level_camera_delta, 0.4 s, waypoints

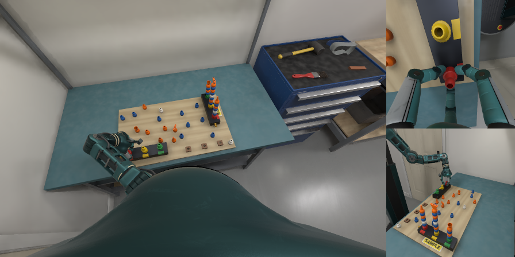R -329 778 321, 0 100 0, -46 -1 -89, 21, tips 0 -20 152, 16 9 152, -16 9 152. Base. Camera 839, 0 86 51, 100 0 0

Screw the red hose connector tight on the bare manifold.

R501499500500597500485t500527485i469482477m530483478 B500500500
